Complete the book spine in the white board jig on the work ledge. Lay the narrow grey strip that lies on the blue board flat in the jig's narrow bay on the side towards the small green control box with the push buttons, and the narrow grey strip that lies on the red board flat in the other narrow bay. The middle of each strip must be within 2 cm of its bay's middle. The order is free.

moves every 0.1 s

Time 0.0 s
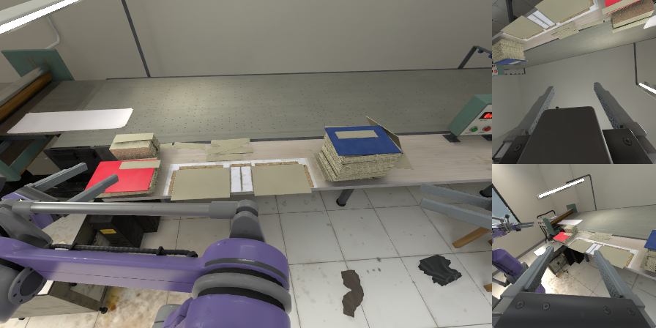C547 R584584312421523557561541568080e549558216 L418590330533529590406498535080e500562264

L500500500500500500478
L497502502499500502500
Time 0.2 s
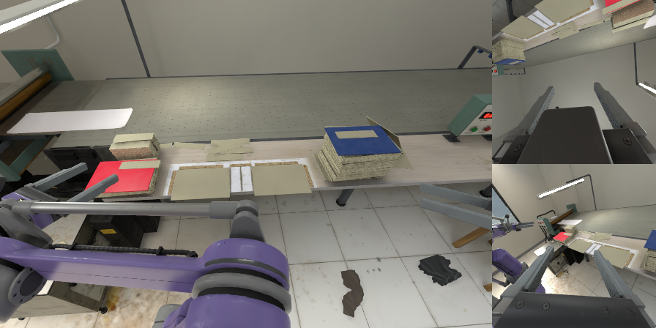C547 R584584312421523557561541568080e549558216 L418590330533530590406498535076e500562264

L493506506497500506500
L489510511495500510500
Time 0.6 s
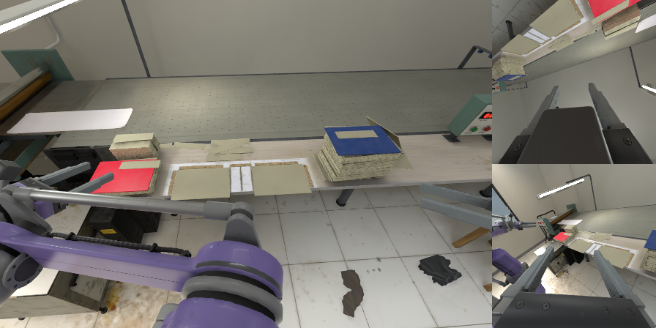C547 R584584312421523557561541568080e549558216 L413595336528541587408485537058e497561262

L485516520493500517500
L486517521493500518500
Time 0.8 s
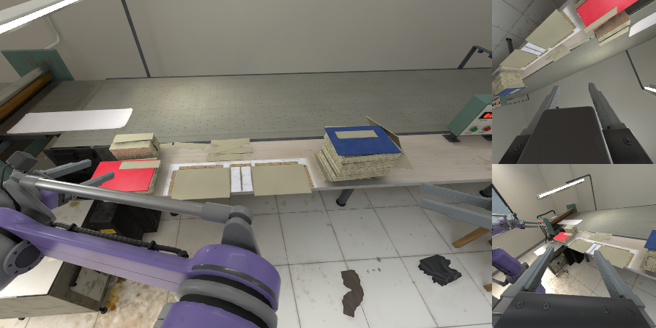C547 R584584312421523557561541568080e549558216 L409599340523549584411476538058e496560261

L487518521492500519500
L488518522492500519500
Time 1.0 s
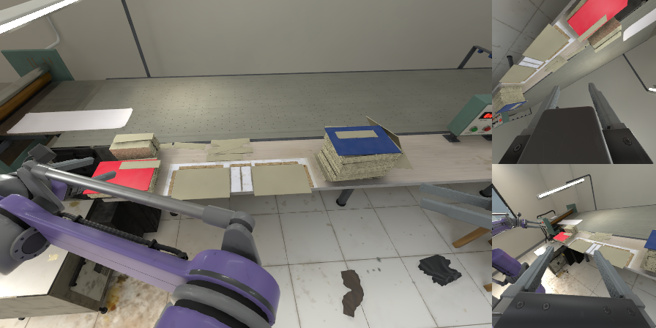C547 R584584312421523557561541568080e549558216 L407602345515557581415466540058e495560259

L488518523492500518500
L489518524492501518500
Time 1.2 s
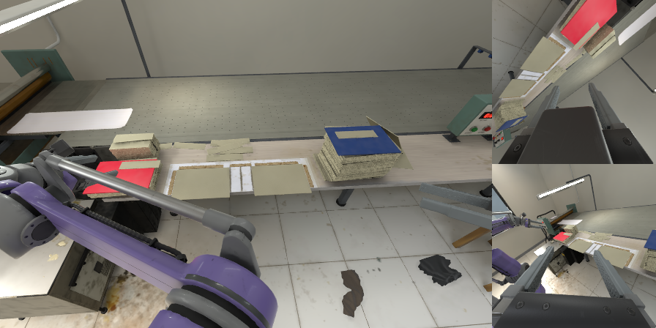C547 R584584312421523557561541568080e549558216 L404606350508563577420457543058e493560258

L490519524492501518500
L490520525491502517500
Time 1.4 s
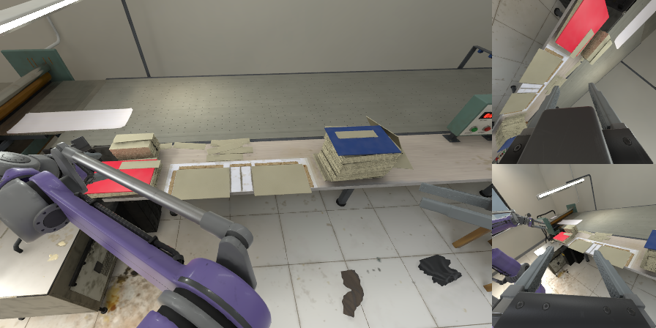C547 R584584312421523557561541568080e549558216 L402611355500568573427450547058e491559256

L491520525491502517500
L491520526491502517500
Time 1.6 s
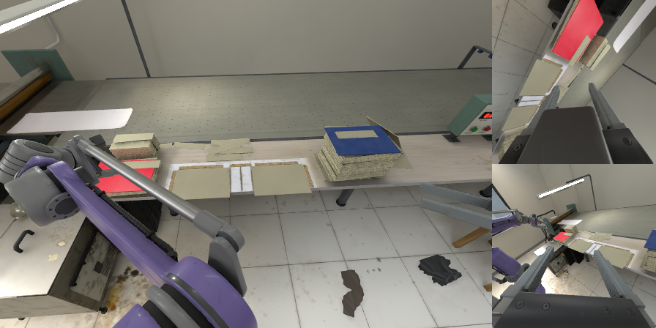C547 R584584312421523557561541568080e549558216 L401614359495572570433446551058e488558256

L493521526490503517500
L493522527489503516500
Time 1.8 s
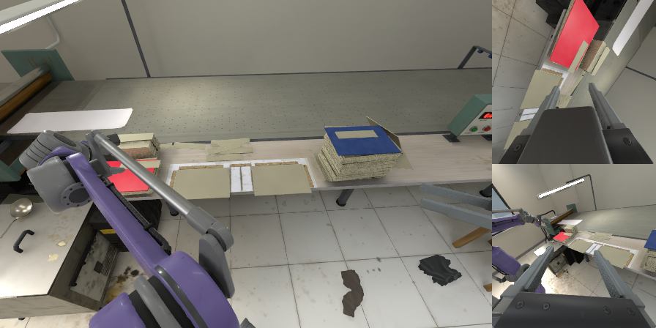C547 R584584312421523557561541568080e549558216 L399619366486576563443442558058e484557257

L493522528489503515500
L493522529489504515500
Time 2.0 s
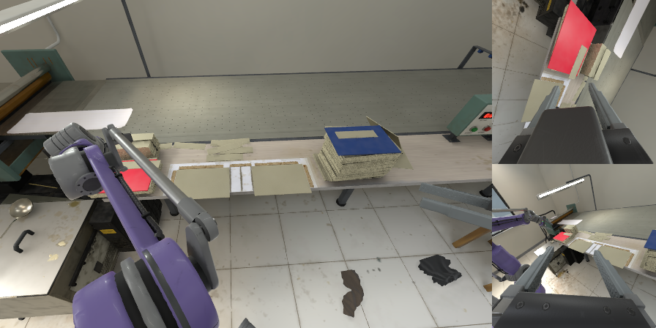C547 R584584312421523557561541568080e549558216 L397624372479579557451441564058e480556260

L494523529488504515500
L495524529487504514500
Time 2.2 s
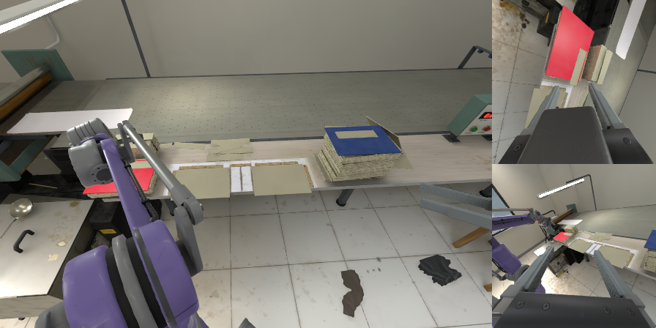C547 R584584312421523557561541568080e549558216 L396629379471582550459442571058e475556265

L495524529487505514500
L495525529486505513500
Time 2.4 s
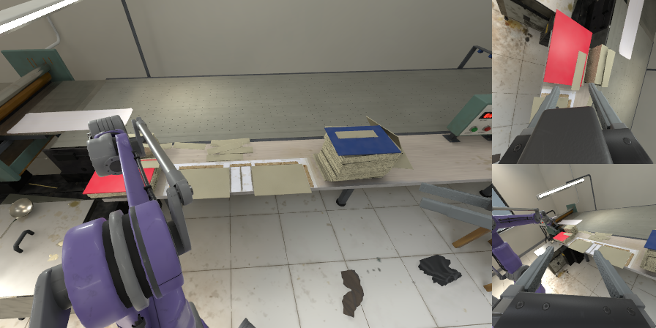C547 R584584312421523557561541568080e549558216 L395635385465583543468446578058e471556271

L496526529486505513500
L496526529485505512500
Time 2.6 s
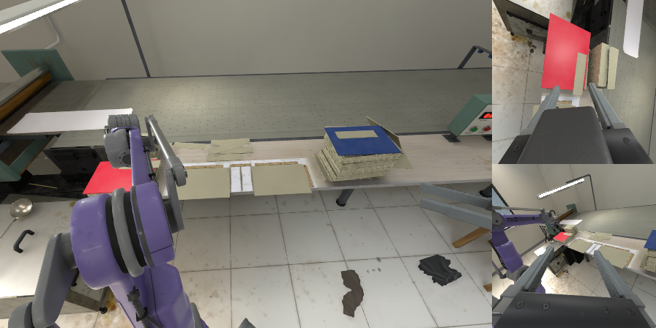C547 R584584312421523557561541568080e549558216 L394640391459584536476452584058e467557280

L497525529485504511500
L497526528484504510500
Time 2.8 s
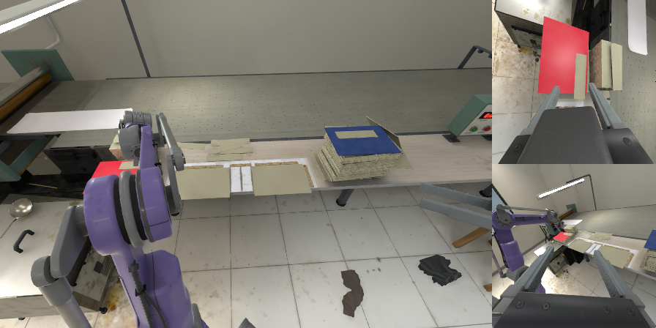C547 R584584312421523557561541568080e549558216 L393646397453584527482460590058e464560289

L498527526483504510500
L498527525483504509500
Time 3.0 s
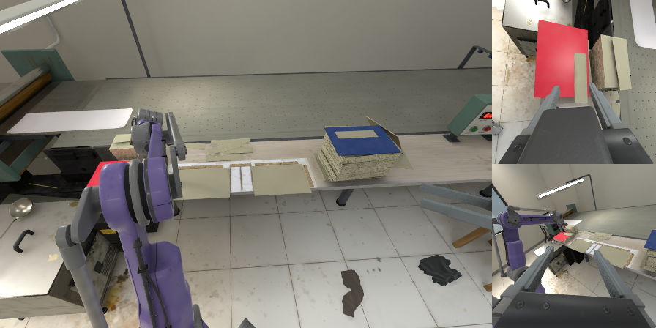C547 R584584312421523557561541568080e549558216 L393651403448583518487471595058e461565298

L498526524483503507500
L499526521482503506500
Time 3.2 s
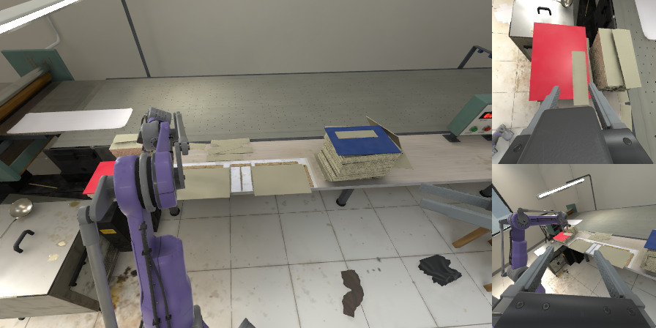C547 R584584312421523557561541568080e549558216 L392656407445583511490480597058e459571308

L499526518482503505500
L499525516487502503500
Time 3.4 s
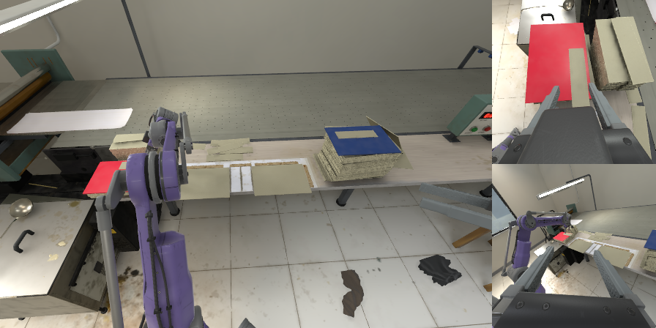C547 R584584312421523557561541568080e549558216 L392663412441581499493495600058e457578316

L499523514493501501500
L500517509497500500500
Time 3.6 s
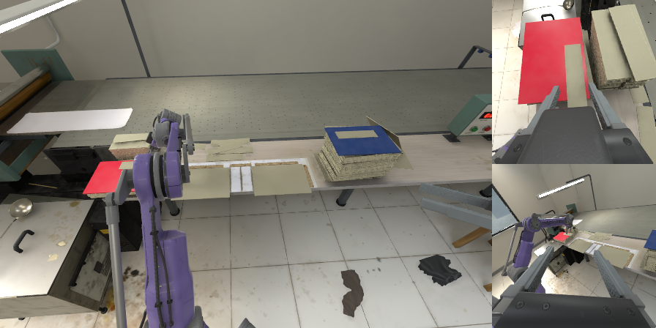C547 R584584312421523557561541568080e549558216 L392667414441581497493499600058e456584321

L500509504
L500503501500500500500
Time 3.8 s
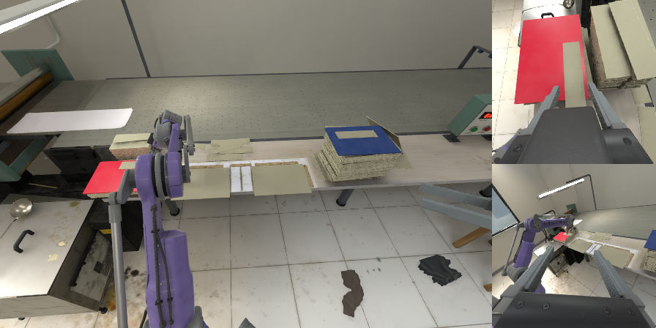C547 R584584312421523557561541568080e549558216 L392669415441581496493500600058e456586323

hold
hold
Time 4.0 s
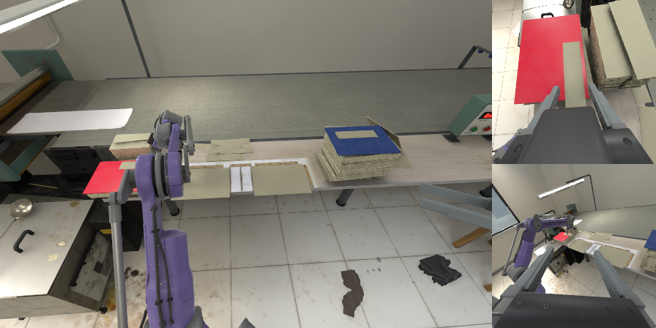C547 R584584312421523557561541568080e549558216 L392669415441581496493500600058e456586323

hold
L500501501
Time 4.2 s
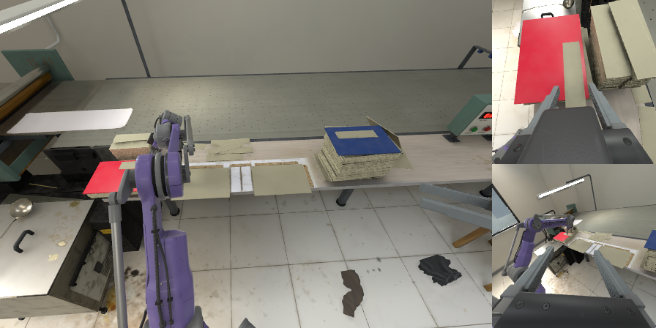C547 R584584312421523557561541568080e549558216 L392669415441581496493500600058e456586323

L502503501
L503504500500501500500
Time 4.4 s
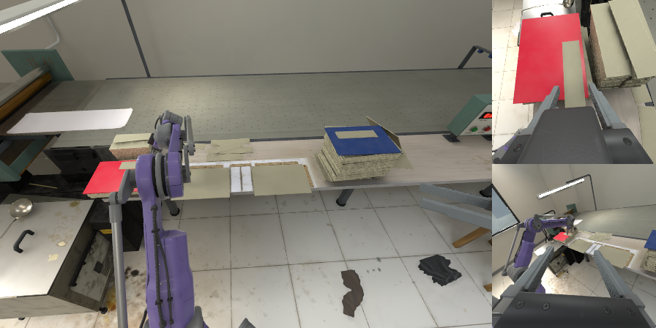C547 R584584312421523557561541568080e549558216 L392670415441581496493500600058e456586324

L503504500
L503504500
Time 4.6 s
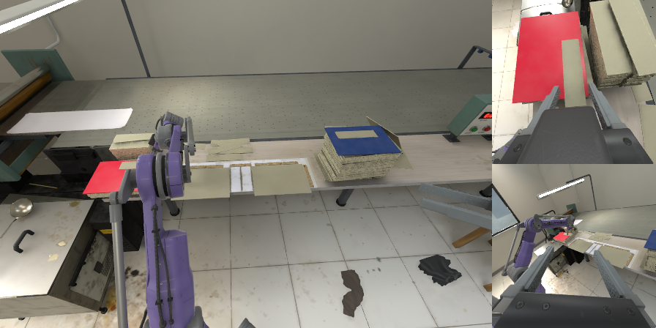C547 R584584312421523557561541568080e549558216 L393670415441581497494500600058e456586323

L503504501
L502504501500501500500
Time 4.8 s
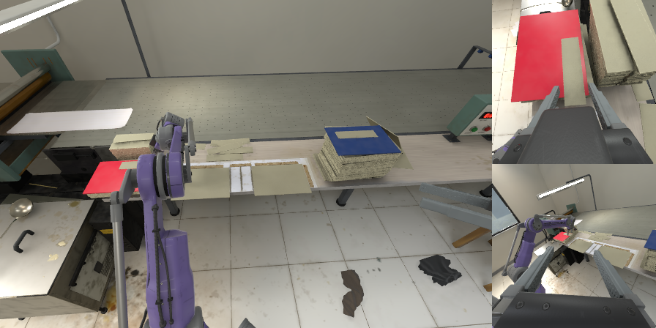C547 R584584312421523557561541568080e549558216 L393671415441581497494500600058e456586324

L501504500
L501504500
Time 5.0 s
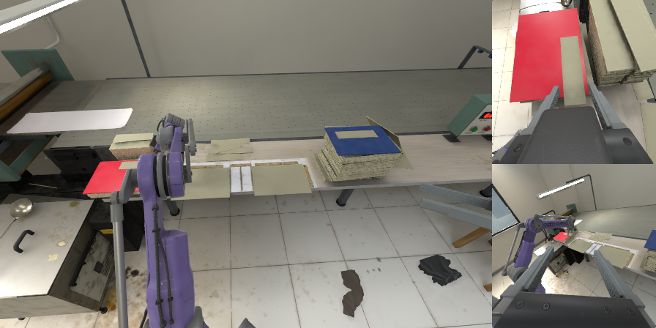C547 R584584312421523557561541568080e549558216 L393672415441581497495500600058e456586324

L501504500
L500504500
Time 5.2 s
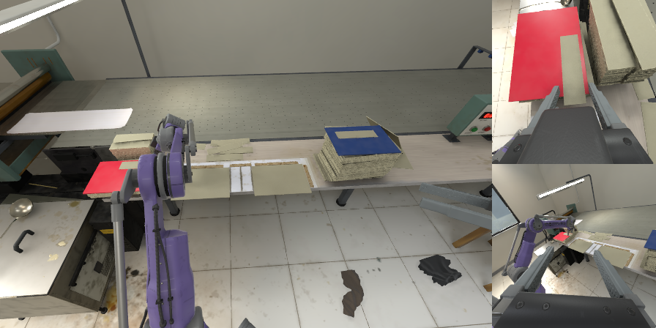C547 R584584312421523557561541568080e549558216 L394673415441581497495500600058e456587324

L500503500
L500503500
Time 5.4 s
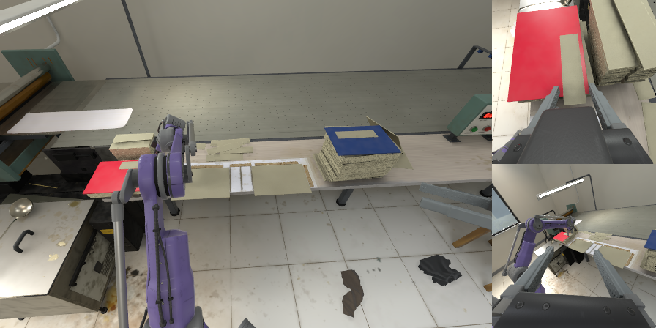C547 R584584312421523557561541568080e549558216 L394674415441581497495500600058e456587324

L500504500
L500504500
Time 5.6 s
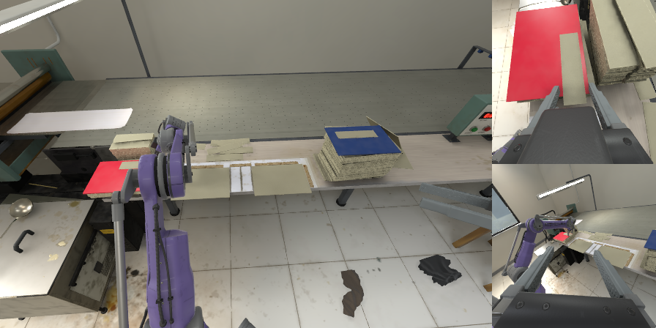C547 R584584312421523557561541568080e549558216 L394674415441581497495500600058e456587324

L500503500
L500505500
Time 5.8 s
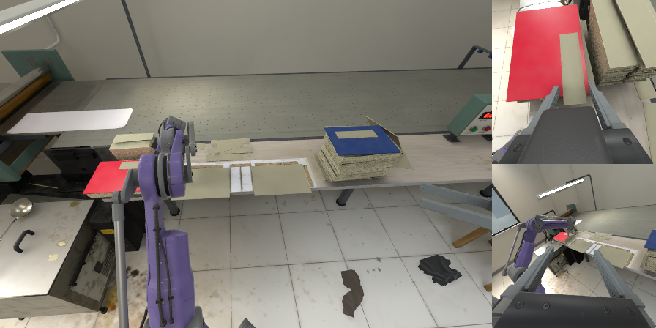C547 R584584312421523557561541568080e549558216 L393675415441580497495500600058e456587325

L500500500
hold
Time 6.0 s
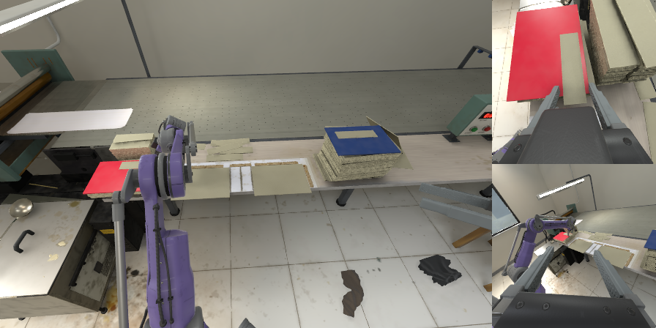C547 R584584312421523557561541568080e549558216 L394674415441580497495500600058e456587325

hold
hold
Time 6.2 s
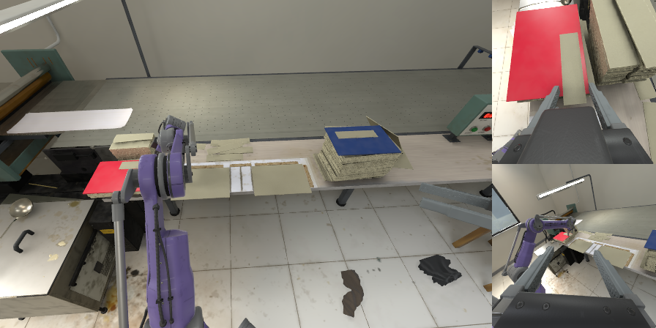C547 R584584312421523557561541568080e549558216 L394674415441581497495500600058e456587324

hold
hold
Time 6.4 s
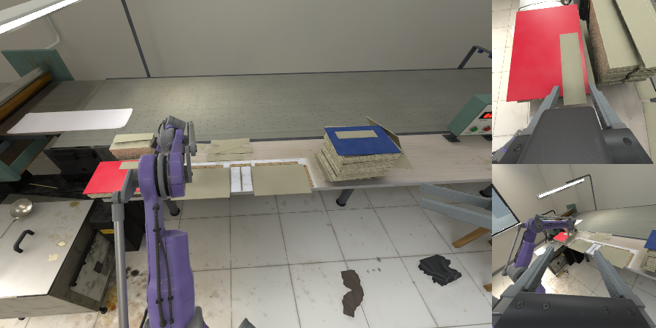C547 R584584312421523557561541568080e549558216 L394674415441581497495500600058e456587324

L499500500500500500460
L499500500500500500460
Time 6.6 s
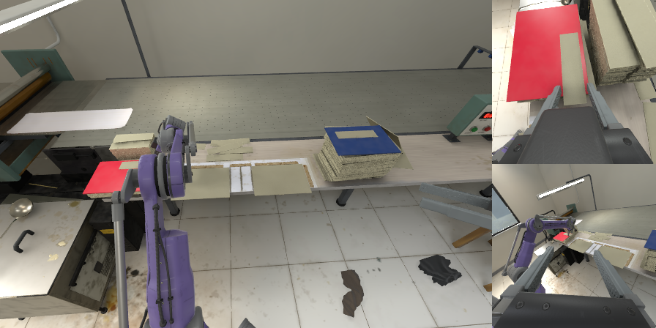C547 R584584312421523557561541568080e549558216 L393674415441581497495500600046e456587324

L500501500500500500460
L500500500500500500490
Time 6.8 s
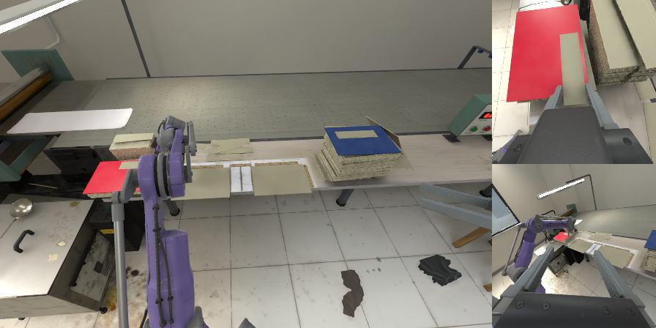C547 R584584312421523557561541568080e549558216 L393674415441580497495500600045e456587325

L500500500500500500490
L500501500500500500490
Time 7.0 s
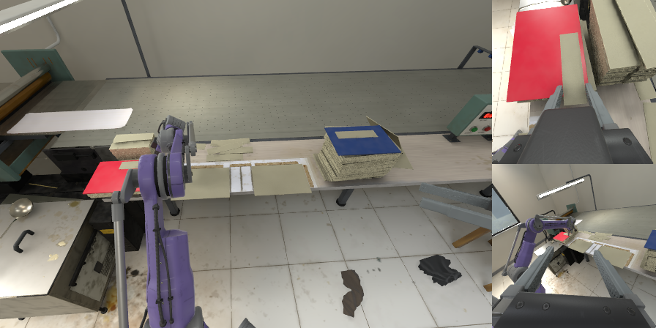C547 R584584312421523557561541568080e549558216 L393674415441581497495500600045e456587324

hold
hold
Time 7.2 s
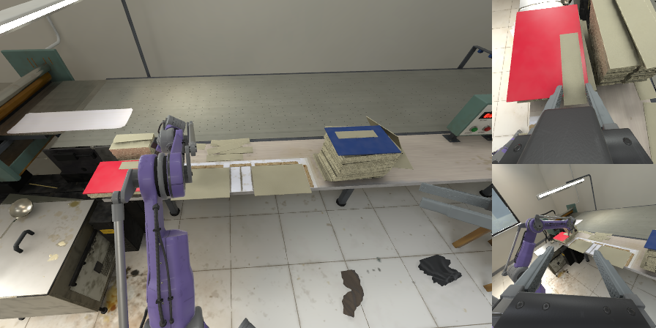C547 R584584312421523557561541568080e549558216 L393674415441580497495500600045e456587325

hold
hold
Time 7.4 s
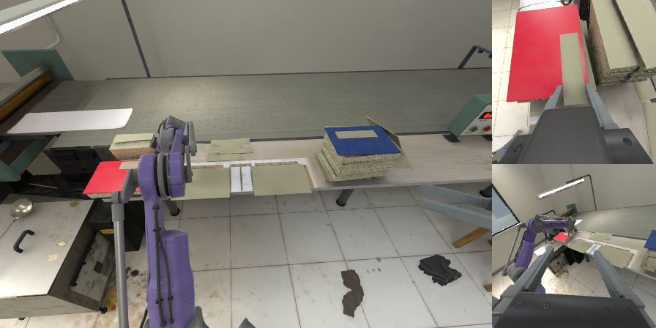C547 R584584312421523557561541568080e549558216 L393674415441580497495500600045e456587325

L503490499
L508480498
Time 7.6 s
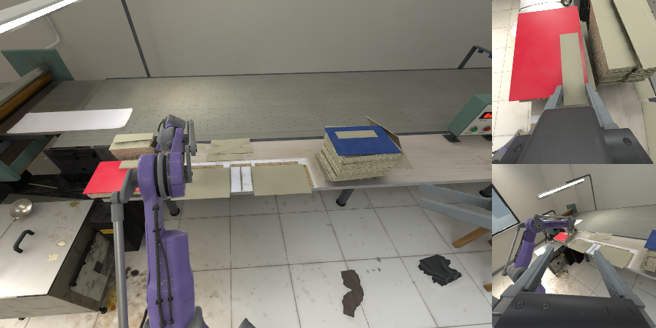C547 R584584312421523557561541568080e550558216 L394672415441581497495500600045e457586324

L518476495500505500500
L526477493500510500500
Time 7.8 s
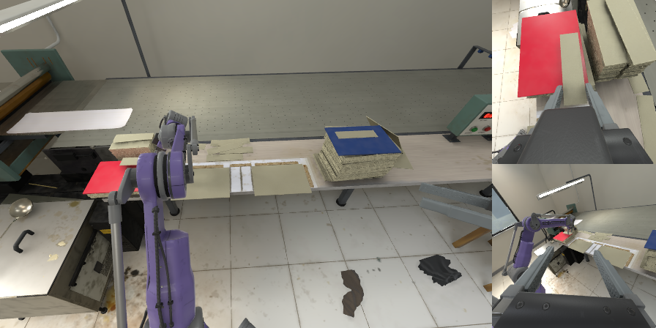C547 R584584312421523557561541568080e550558216 L399667414441581500500500600045e459583321

L532482491500515500500
L535488491500517500500
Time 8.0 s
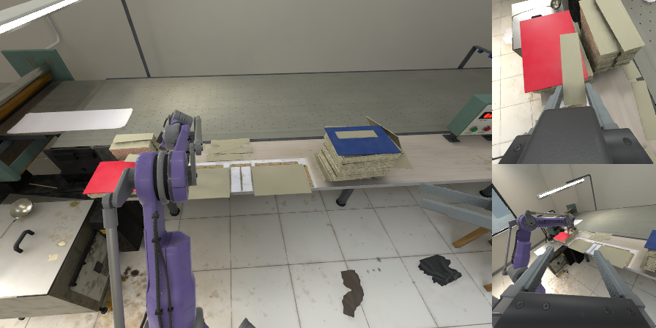C547 R584584312421523557561541568080e549558216 L406663412441581507512500599045e462577315

L536492491500518500500
L537494491499519500500
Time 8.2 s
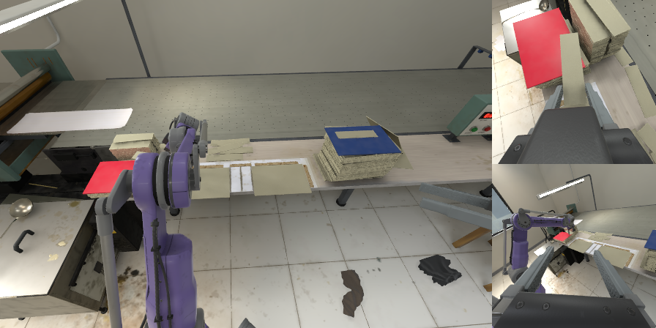C547 R584584312421523557561541568080e549558216 L414662410442580515525500597045e465572309

L537497490499519499500
L538498490500518499500
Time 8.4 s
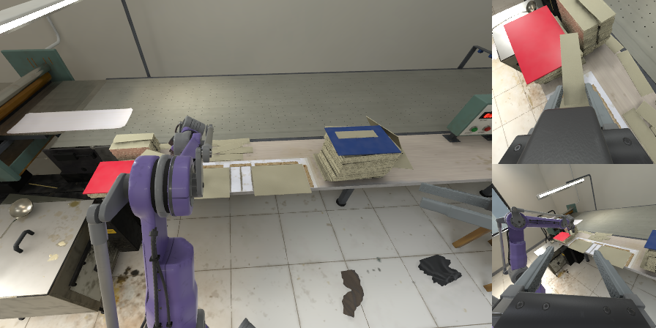C547 R584584312421523557561541568080e549558216 L422661408445581522538500592045e468568304

L538499491500518499500
L538501490500519500500
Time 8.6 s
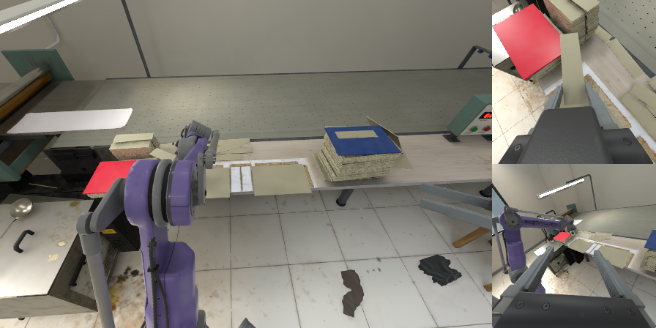C547 R584584312421523557561541568080e549558216 L430661406449581529550500586045e470565298

L538502490500519500500
L539502490499519500500
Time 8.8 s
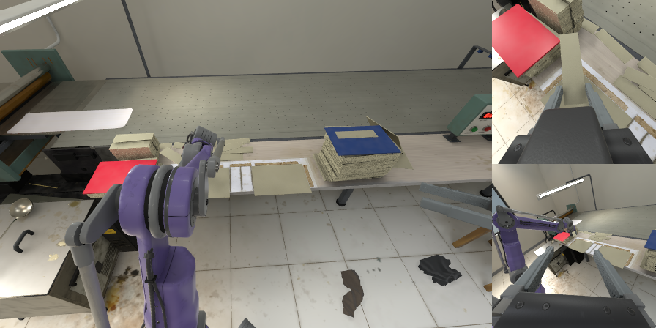C547 R584584312421523557561541568080e549558216 L438661404453581536562500578045e472563293

L538503491499519499500
L538505490500518499500
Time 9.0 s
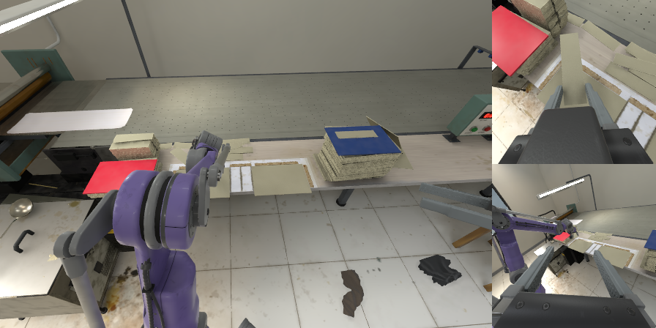C547 R584584312421523557561541568080e549558216 L446662402459581542572501569045e473561289

L538506490500518499500
L539507490500519499500
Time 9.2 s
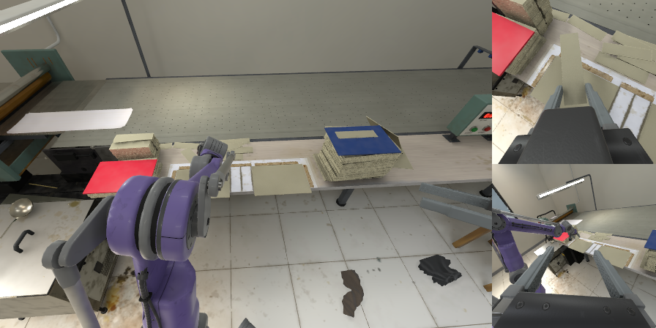C547 R584584312421523557561541568080e549558216 L455663400466581547581500559045e474560285

L539508490500519500500
L538510489499519500500
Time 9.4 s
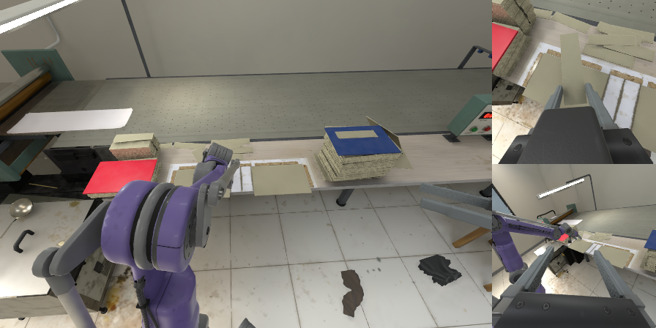C547 R584584312421523557561541568080e549558216 L463665398472581552588501547045e475559282

L537512489499519499500
L537513490500519499500
